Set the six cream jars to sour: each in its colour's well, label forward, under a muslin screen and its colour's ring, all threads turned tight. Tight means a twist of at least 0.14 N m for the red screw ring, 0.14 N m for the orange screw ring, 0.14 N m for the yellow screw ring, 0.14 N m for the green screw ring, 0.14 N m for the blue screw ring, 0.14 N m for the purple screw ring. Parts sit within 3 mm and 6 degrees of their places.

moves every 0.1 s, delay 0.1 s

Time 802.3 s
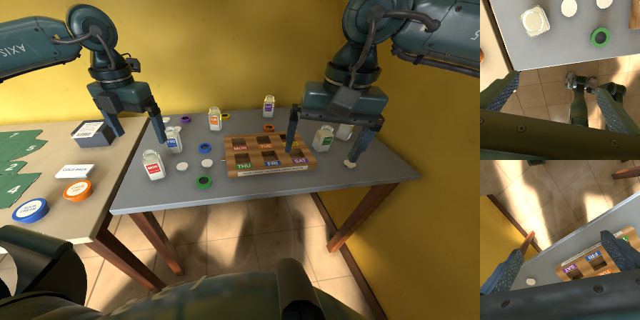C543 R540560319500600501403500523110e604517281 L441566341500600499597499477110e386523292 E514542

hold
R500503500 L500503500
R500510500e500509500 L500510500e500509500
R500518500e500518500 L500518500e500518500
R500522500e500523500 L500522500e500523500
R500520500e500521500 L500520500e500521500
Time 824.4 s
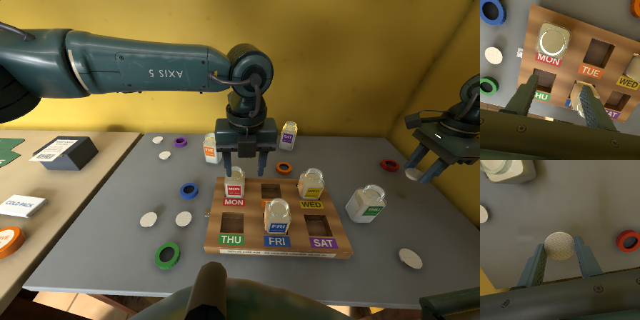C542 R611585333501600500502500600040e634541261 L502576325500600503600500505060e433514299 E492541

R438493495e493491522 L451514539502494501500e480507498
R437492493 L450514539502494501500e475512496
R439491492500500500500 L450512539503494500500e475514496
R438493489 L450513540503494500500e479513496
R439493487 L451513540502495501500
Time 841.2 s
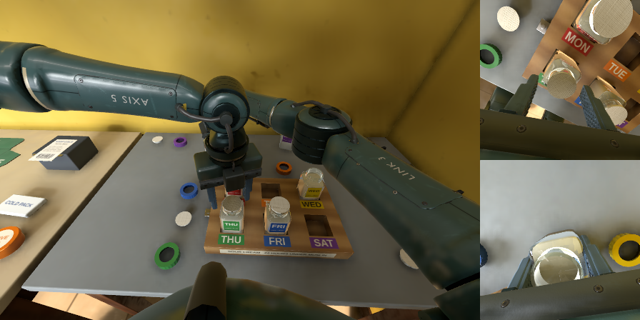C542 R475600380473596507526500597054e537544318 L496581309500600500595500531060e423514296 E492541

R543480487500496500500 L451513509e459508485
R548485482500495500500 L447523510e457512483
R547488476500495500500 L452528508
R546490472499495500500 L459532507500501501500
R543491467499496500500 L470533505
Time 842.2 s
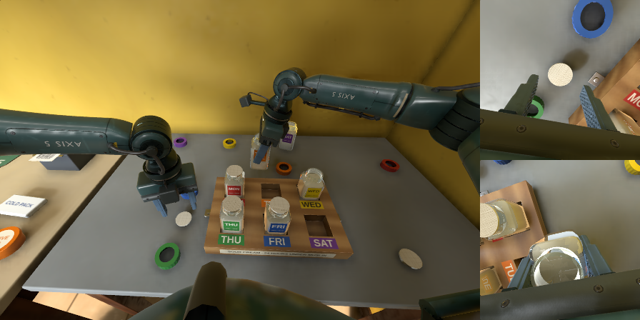C542 R515587352472596504510499599054e594534312 L464600315500600500595500530060e397526287 E492541

R513501461500496500500
R509505469500496499500
R505507480
R502504491
hold
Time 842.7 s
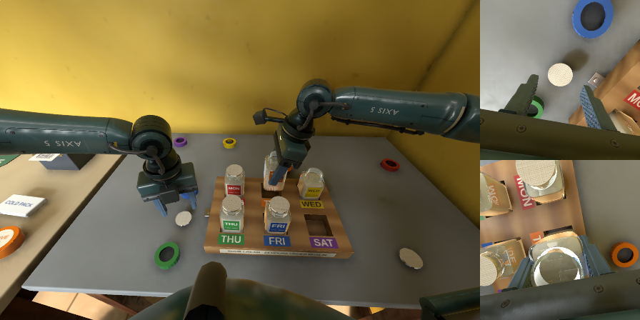C542 R522589334473596501503500600054e606535304 L464600315500600500595500530060e397526287 E492541

hold
R498506501 L501514500
R497513501 L501528500
R497519501 L500529500
R499519500 L500520500
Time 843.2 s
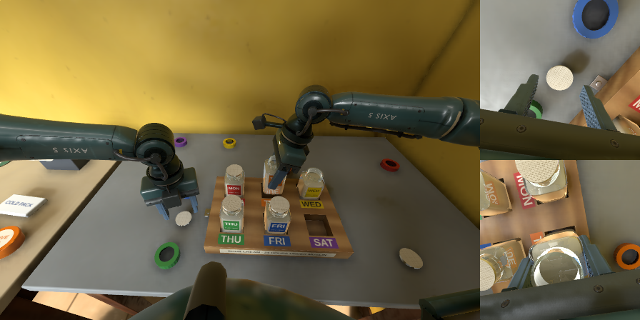C542 R521592334473596501503500600054e606536305 L464606315500600500595500530060e398529288 E492541

R500518499 L500510500
R501515500 Le502497501
R500510500
R500505500500501499500
R500502500
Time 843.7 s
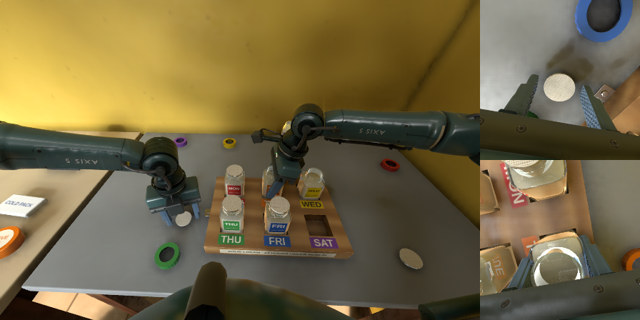C542 R521601334472596501503500600054e605540305 L464611315500600500595500530060e399530289 E492541

hold
hold
R500500500500500500516 L500500500500500500476
hold
hold
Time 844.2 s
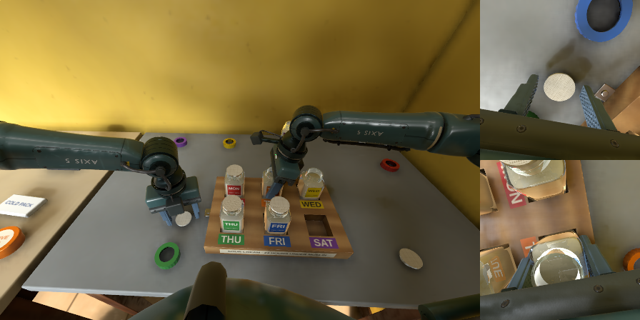C542 R521601334473596501504500600059e605540305 L464611315500600500595500530059e399530289 E492541

hold
hold
hold
R500492499 L500492500
R500477499500500501500 L501478500
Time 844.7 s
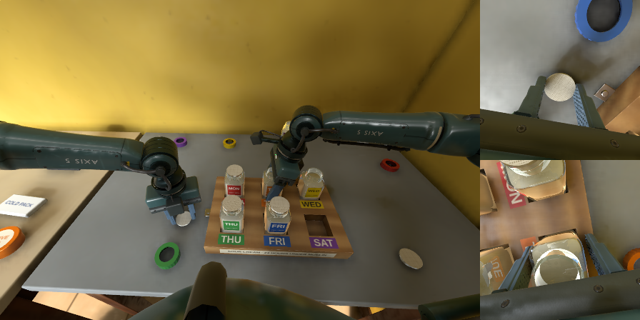C542 R521602334473596501504500600070e605540306 L464611315500600500595500530040e399530289 E492541

R501461499500499501490 L504463501
R502451499500499499500e500478498 L509454503
R512451494500499497500e505476493 L518452506
R527458485500498496500e516481483 L529455509
R541473477499498496500 L540462511
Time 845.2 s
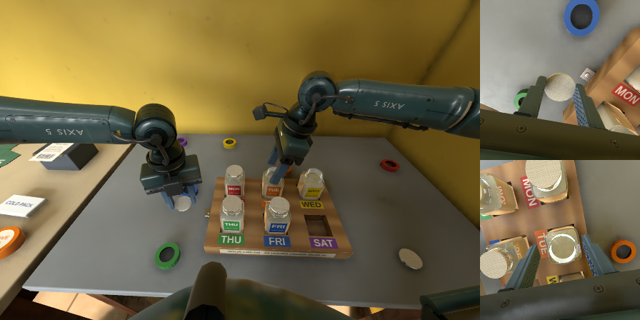C542 R523583333475597501503500600060e606532304 L468593317500600500595500530040e401522288 E492541

R549491472499498496500 L548471514
R552506470499498495500 L552480516
R553514470500498495500 L554486517
R553518470500498495500 L555490517e553497514
R552519470499498495500 L555493517e555498510
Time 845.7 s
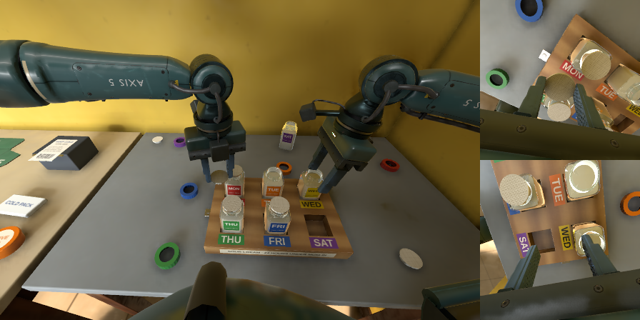C542 R548578319482598500499500600060e623533285 L492578324499600500595501530040e423516297 E492541

R552518470499498495500 L553495517
R552518470499498495500 L549497516
R552518470500498495500 L542501513
R551519471500498495500 L532506510501500499500
R549519472500498495500e501514437 L520507507
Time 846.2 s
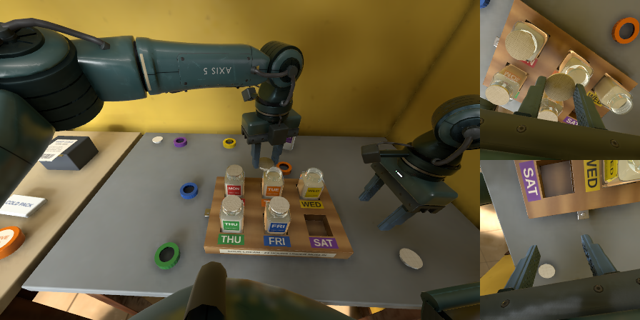C542 R575588304490600500496500600060e635542253 L519576333499600499595501530040e451518301 E492541

R545519474499498494500e497512445 L508505504
R537519479500499495500e494509454
R528520484500499496500e493504468
R518516490500499497500
R508508496
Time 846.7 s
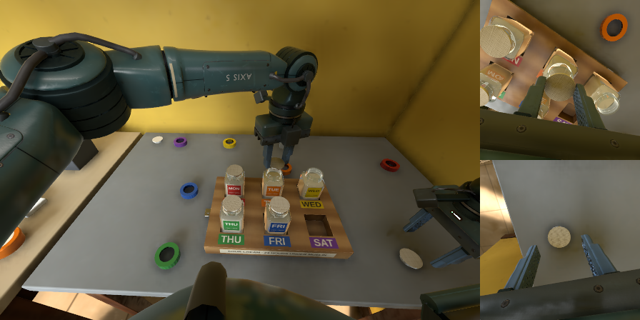C542 R596598292498600500493500600060e634547226 L524578335500600500595500530040e457520301 E492541

hold
hold
hold
R498514502 L500507500
R497528504 L501514499
R498528503 L501516500
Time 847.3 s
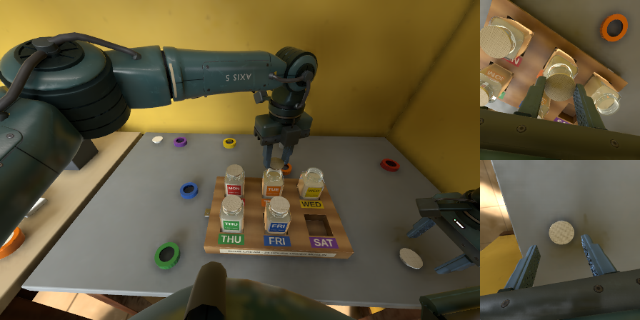C542 R598602291500600500492500600060e633547225 L524579335500600500595500530040e457520301 E492541

R499520501500500499500 L501513500
R500510500 L500507499
R500503500500500500500
hold
L500500500
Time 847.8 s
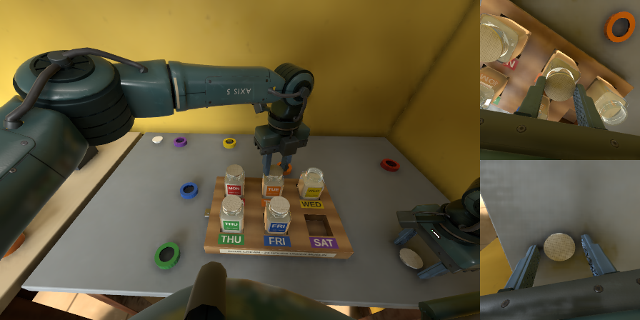C542 R597611292500600500492500600060e634545227 L524584334500600500595500530040e457523302 E492541

R500500500500500500476 L500500500500500500520
hold
R500500500
hold
hold
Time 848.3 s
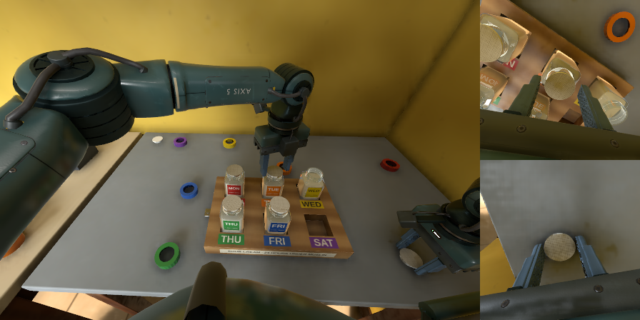C542 R597611292500600500492500600041e634545227 L524584334500600500595500530058e457523302 E492541

hold
R499497501 L499498500500499500510
R497485503e500504503 L494487501500493500500
R492472507e502505508 L485477502500485500500
R481466516 L468480503500478500500
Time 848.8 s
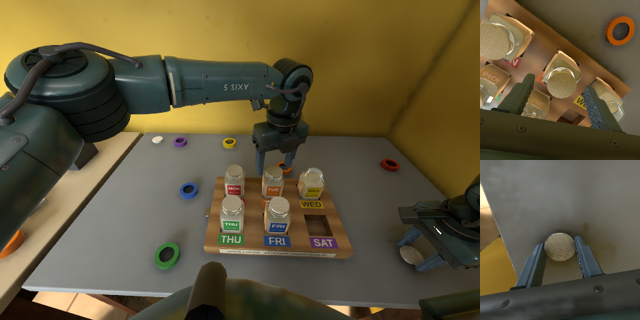C542 R596607293500600500492500600041e634546228 L522581335500600501593500537070e456522302 E492541

R471467526500500500500 L452491504500473500500
R463470533 L441501506500470500500
R459472536 L439505506500470499500e447492493
R457474536 L438508505500471500500e448494489
R457474537 L438510505499471500500e452497487
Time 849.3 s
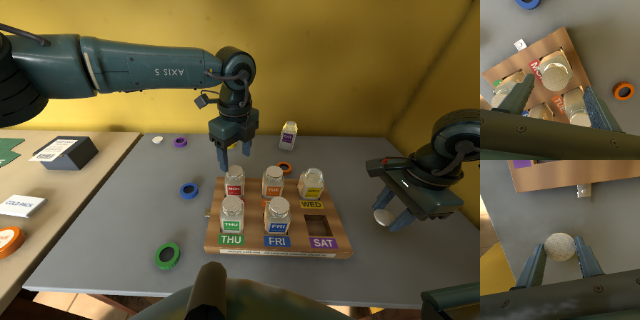C542 R579591307500600500492500600041e635543253 L496578337500600501564499577070e433515300 E492541

R457475537 L440514505499470500500
R458476537 L443519505500470500500
R460479535 L451528504500471500500
R463484532e472483541 L462534503500472500500
R469492526 L477534502500474500500
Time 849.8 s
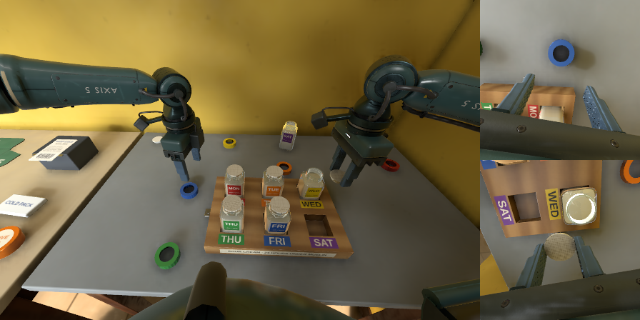C542 R558578326500600499492501600041e623533286 L467589339501600500515500599070e411517293 E492541

R477499519 L489529501500479500500
R488503511 L496518501500488500500
hold
L500500500500499501500
hold
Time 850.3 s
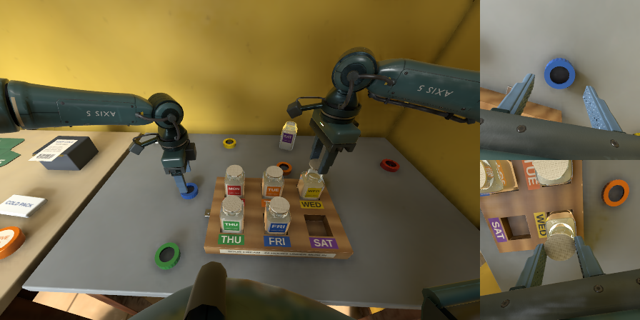C542 R550578333500600500492500600041e614530296 L462599339501600500489500599070e407522293 E492541

L500500500500500500500
R500501500 L500502500
R500508500 L501517500
R499515501 L501532501
R500517501 L501533501
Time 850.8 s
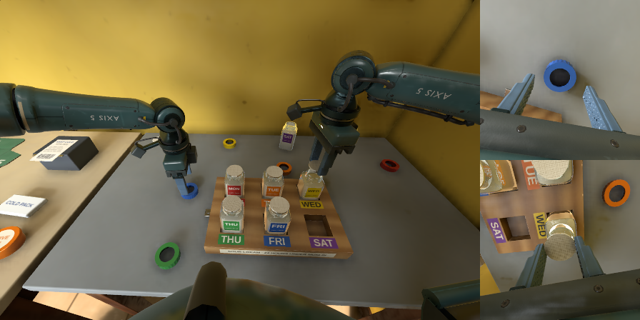C542 R550580333500600500492500600041e614530296 L462604339500600500489500599070e408523293 E492541

R500513501 L500523500
R500507500 L500512499
hold
hold
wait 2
R500500500500500500519 L500500500500500500460
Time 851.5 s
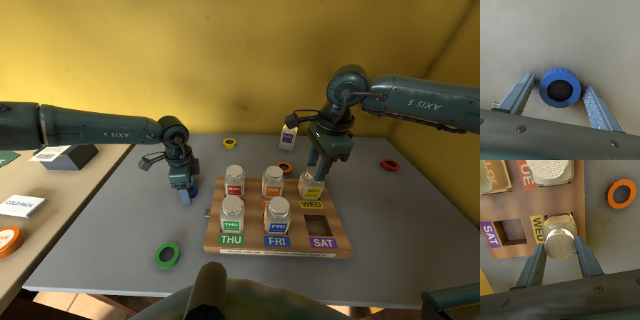C542 R549585333500600500492500600041e614533296 L462612339500600500489500599070e409529295 E492541

L500500500500500500460
L500500500500500500460
L500500500500500500460
L500500500500500500490
L500500500500500500490
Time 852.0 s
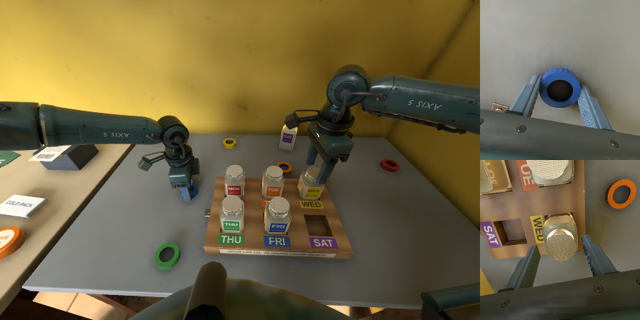C542 R549585333500600500492500600060e614533296 L462612339500600500489500599052e409529295 E492541

R501498500500500500510 L500497500500500500490
R505487502500499500500 L501484500500497500500e501488498
R513478505 L502468499500494500500
R529483511500498501500 L507456496500491500500
R544495518500497500500 L514450493500489500500
R553505521500497500500 L526452487500488500500
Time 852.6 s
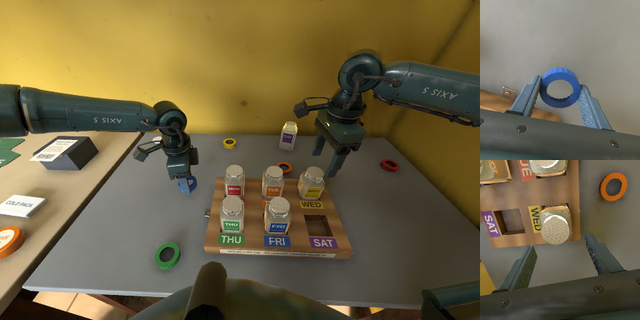C542 R556578336500600500491500600070e617531293 L464601339500600500481500598052e409522293 E492541

R555510522500498500500 L536457481500487500500
R556512522500498500500e511505484 L545467477500487500500e527475501
R555513522500497500500e508503488 L550476475500488500500e533478503
R555513523500497500500 L553484473499488500500e537482505
R555513523500497500500 L554489472499488500500
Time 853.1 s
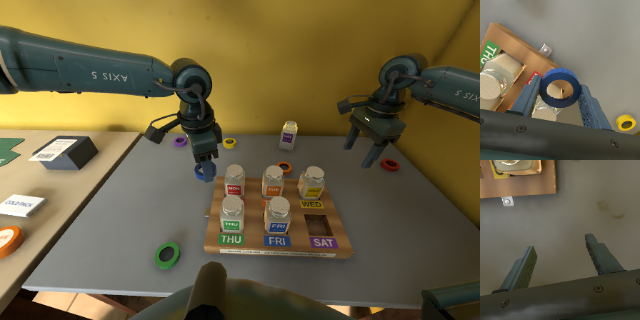C542 R584583348499600500486500599070e624535285 L483580329500600501460499592052e419508293 E492541

R555514522 L555491472500487499500
R554514522501498499500 L555492472500487499500
R554514523501497499500 L552494474500488499500
R553514523501497500500 L547497477500488500500
R549516521500497500500 L537503481500489500500
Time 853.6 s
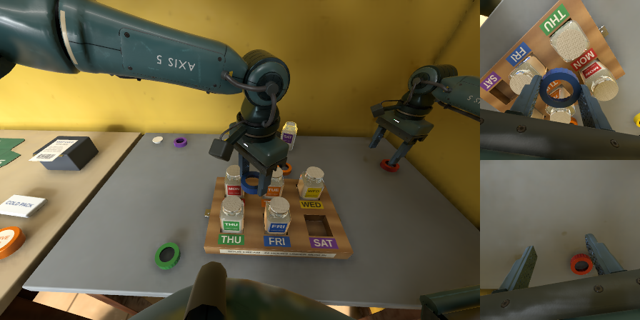C542 R613590360500600500481500598070e623537286 L511576315500600500440500580052e441502294 E492541

R543516519500497500500 L526507486500491499500
R533517515 L514506493500495499500
R522517511501498499500
R511512507
hold
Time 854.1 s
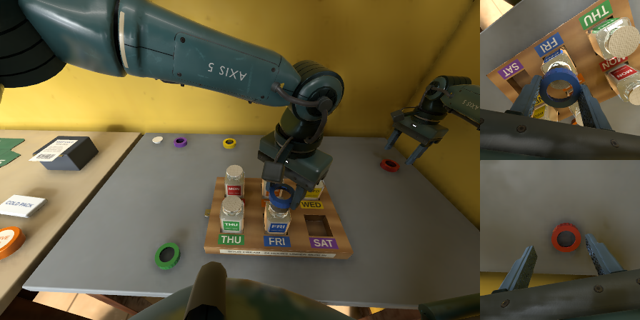C542 R634599368500600499477501597070e615541296 L523578309500600500430500572052e453502294 E492541

hold
hold
R502516503 L500508499
R503531505 L500516499499500500500
R502533504 L501515500
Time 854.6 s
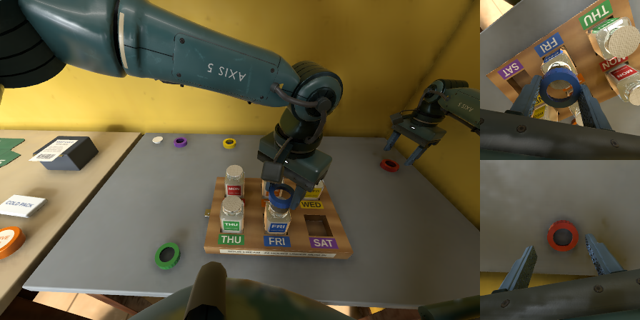C542 R635602370500600500477500597070e614542298 L523579309500600500430500572052e453503294 E492541

R501523502 L501509500499496500500e503501500
R500511500 L500504500500479500500e504494495
R500504500 L500502500500461500500e505489492
L500501500500451500500
L500501499500449500500
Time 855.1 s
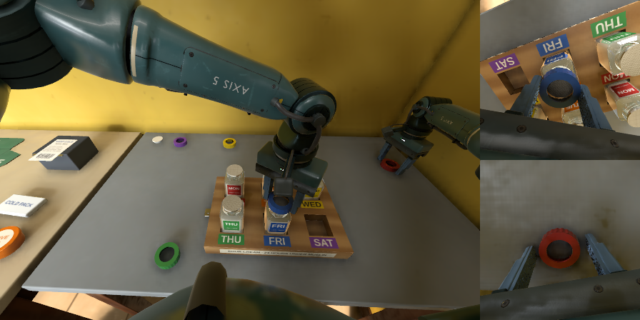C542 R635612371500600500477500597070e610547301 L524583309500600499413501549052e455502293 E492541

L500501500500448500500
L500500501500448500500
L500500500500449500500
L500501500500449500500
L500501500500449500500e506493493
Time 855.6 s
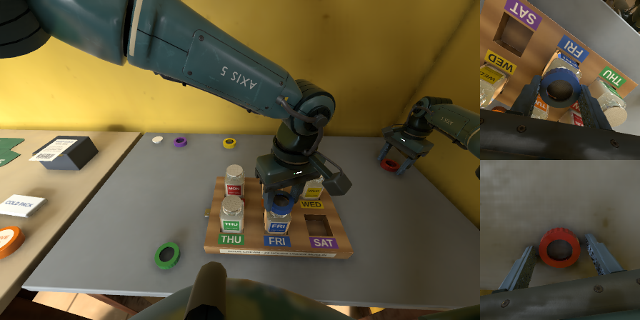C542 R636612371500600500477500597070e610547301 L524583309501600499409500458052e459495288 E492541

L500501500500448500500e502498498
L500502500500448499500
L500502500500451500500
L500501500500469500500
hold
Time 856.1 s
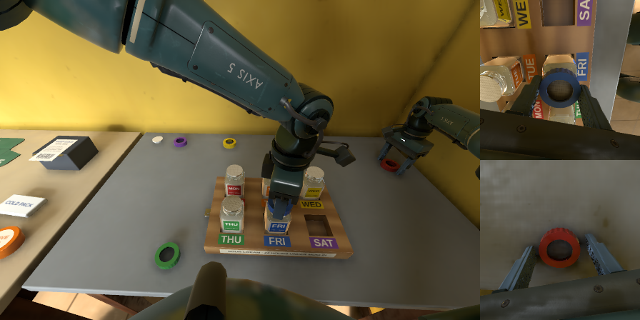C542 R636612371500600500477500597070e610547301 L524584308501600500478500402052e463491283 E492541

hold
hold
L500500500500500500500
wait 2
L500502500
L500502500500512500500
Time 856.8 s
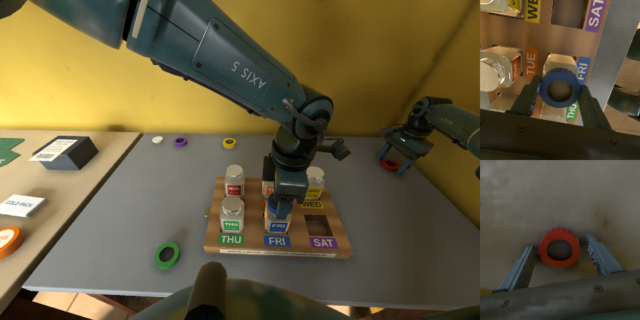C542 R636612371500600500477500597070e610547301 L524585309502600500489500401052e464490282 E492541

L500502500500533500500
L500502500500548500500
L500502500500554500500
L500502500500555500500
L500502500500556500500
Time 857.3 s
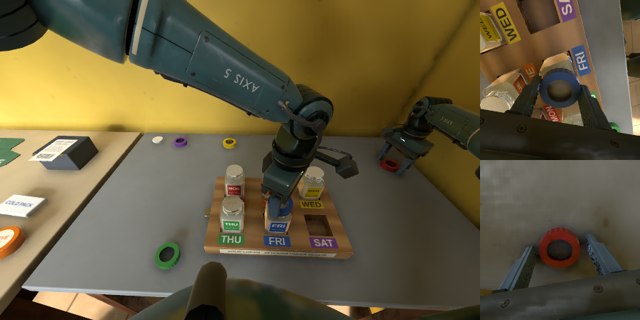C542 R636612371500600500477500597070e610547301 L524585309501600499435500424052e460495288 E492541

L500502500500555500500
L500502500500555499500
L500501500500555499500
L500501499500555499500
L500502499500555500500
